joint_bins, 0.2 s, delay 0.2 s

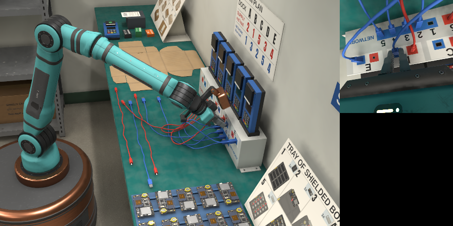R joints 33 13 97 45 36 -63, 820 -384 114, 75 1 -67, -1 100 0, 14. Base. Camera 306 -1656 1098, 19 80 -57, 98 -21 3

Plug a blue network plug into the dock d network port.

128 127 129 128 128 127 0 128 128 128
